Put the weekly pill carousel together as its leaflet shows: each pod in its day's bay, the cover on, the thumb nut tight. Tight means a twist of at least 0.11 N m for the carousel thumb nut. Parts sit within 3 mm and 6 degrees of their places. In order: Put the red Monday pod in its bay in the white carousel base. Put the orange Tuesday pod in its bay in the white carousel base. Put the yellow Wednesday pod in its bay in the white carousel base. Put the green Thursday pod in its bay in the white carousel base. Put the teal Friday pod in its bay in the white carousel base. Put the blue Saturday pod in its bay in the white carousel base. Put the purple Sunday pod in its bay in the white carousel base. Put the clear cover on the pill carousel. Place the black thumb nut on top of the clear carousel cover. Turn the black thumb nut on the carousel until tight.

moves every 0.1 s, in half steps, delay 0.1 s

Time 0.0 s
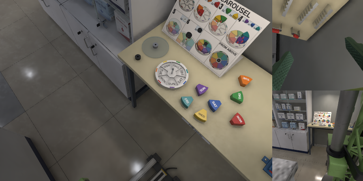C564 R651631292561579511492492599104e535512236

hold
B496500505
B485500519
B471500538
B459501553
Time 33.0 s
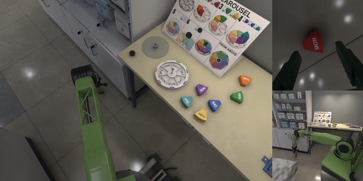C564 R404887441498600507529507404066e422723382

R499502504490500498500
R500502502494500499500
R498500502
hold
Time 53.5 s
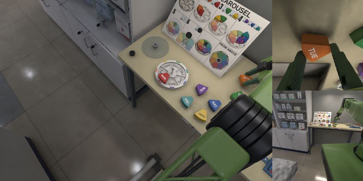C564 R626694356465592516458499409047e562608276

R453406507498478498500
R417418510498464498500
R393440512496452499500
R379466514495442497500
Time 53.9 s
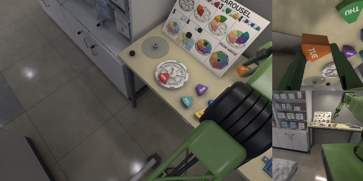C564 R610675358463593506482499402047e550590279

R373480517495438497500
R371484517498438498500
R373486517498436500500
R373484515498434500500
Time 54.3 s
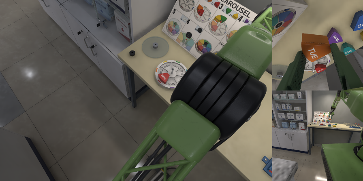C564 R586672361466594490521498402047e537579284

R371484517498434502500
R373484519498434502500
R375486518498434502500
R375488518499434504500
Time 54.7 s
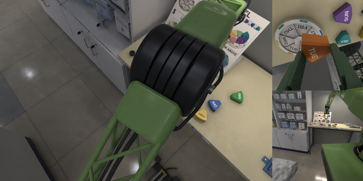C564 R556668365476593473570497428047e513566293

R378494520499434504500
R390520518499440504500
R407544516499450504500
R445556510499468504500
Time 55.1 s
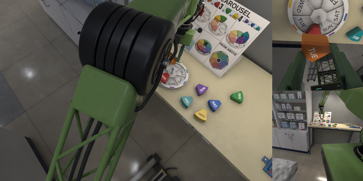C564 R534670368486592464592499461047e499561297

R476548504498486502500
R496528501
R498510500
hold
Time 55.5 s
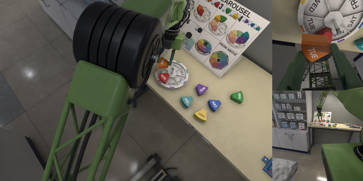C564 R529679369488592462596500471047e494564302

hold
R500510502502500502500
R500520502
R502534500503500506500
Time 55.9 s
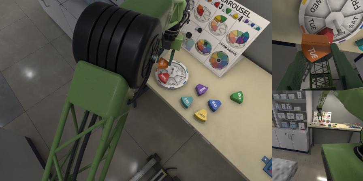C564 R529680370488592463596501471047e494564302

R502542500503500508500
R502544500503500510500
R500538502503500510500
R500528500
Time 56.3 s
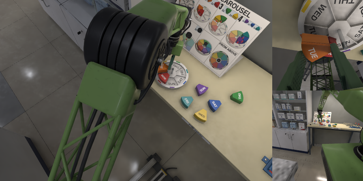C564 R529689370483592464596507471047e497568303

R500518500
R502512500
R504506497
R504504497500500498500
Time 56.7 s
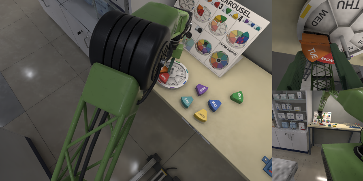C564 R530692369481592465595509471047e499571304

R504502499499500496500
R502506500497500490500
R498510500496500484500
hold
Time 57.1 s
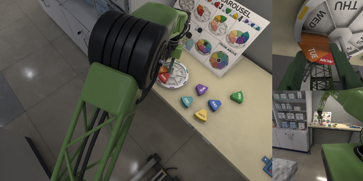C564 R530693369486592464596503471047e498571305

hold
hold
hold
R500500500498500500514
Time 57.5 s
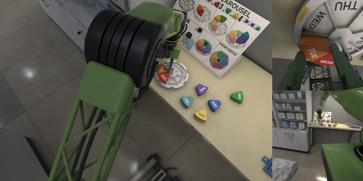C564 R530694369489592463596500471047e497571305

R500500500500500500507
hold
R500500500
hold
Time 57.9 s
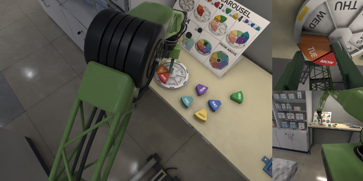C564 R530694369489592463596500471054e497571306

hold
hold
hold
R500476500498500500500
R500448498
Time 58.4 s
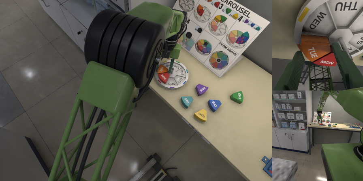C564 R530694370489592463596500471054e497571306

R501412496500498498500
R508396487499494496500
R531408453495476491500
R561440418489456483500
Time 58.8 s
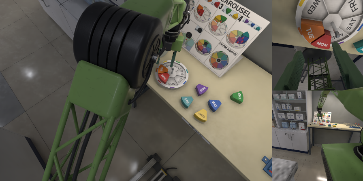C564 R531678368491592463596499473054e494563301

R578476396485444482500
R581502389481438483500
R582518387478434485500
R582520387474430490510
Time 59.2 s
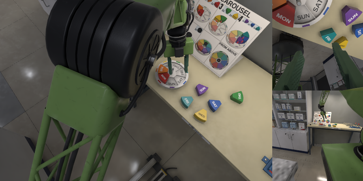C564 R548671345521587455598486517054e493548289

R583522389473430494500
R579528393473432498500
R572538400474438502500
R562548412476446504500
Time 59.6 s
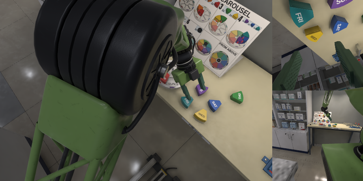C564 R563675325543578456580489559064e496543282

R540552442482462503500
R520546471490480501500
R507530491
hold
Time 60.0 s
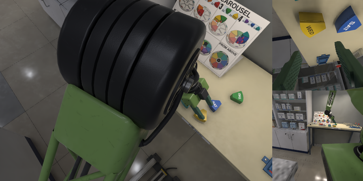C564 R572686312554574460560500580064e502545281

hold
hold
R502520500500498502500
R502536502
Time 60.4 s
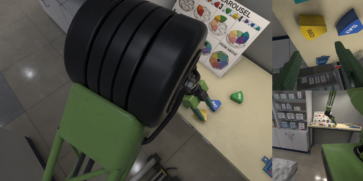C564 R572687312554574460560499580064e503546281

R502544502
R500538502
R500526500
R500516500500500500477
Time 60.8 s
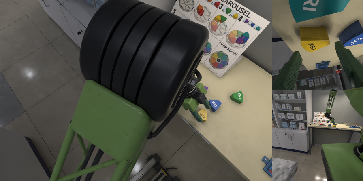C564 R573694312554574460559500581064e505550284

hold
hold
hold
hold
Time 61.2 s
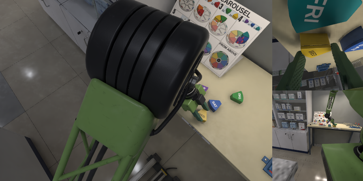C564 R573697312554574460559500581047e506552285

hold
hold
hold
R498480502500502500500
R495460509504508497500
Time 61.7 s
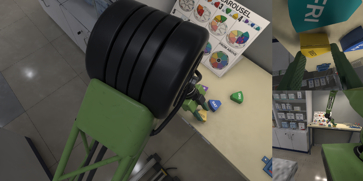C564 R573695312554574460560500580047e505551284

R486448526511528494500
R475454546519550491500
R466464560523564489500
R463476562523570491500
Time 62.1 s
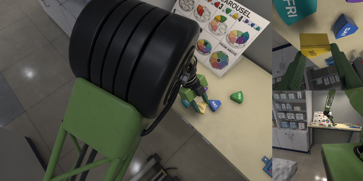C564 R569686319547576455578489562047e502548284

R463486564523570493500
R461488566521572495500
R460486569520572497500
R458488571518572501500
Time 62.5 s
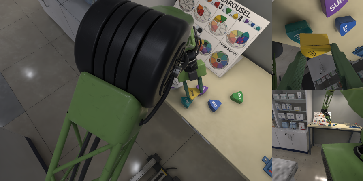C564 R559682335522583449597477505047e501555290

R458488571515574506500
R457486575514574510500
R455486577510574513500
R451482580507574517500
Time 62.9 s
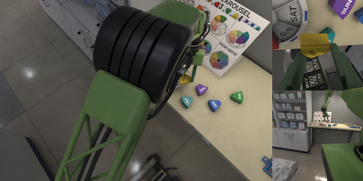C564 R549679351490588453587484452047e506563295

R450482584504572524500
R450482588500570528500
R450488588495564533500
R453496582493556533500
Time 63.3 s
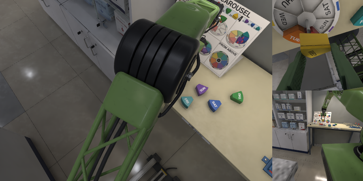C564 R540675367458584465559496419047e511571298

R468512559494538527500
R483522533496522517500
R494520513499510508500
R498508502
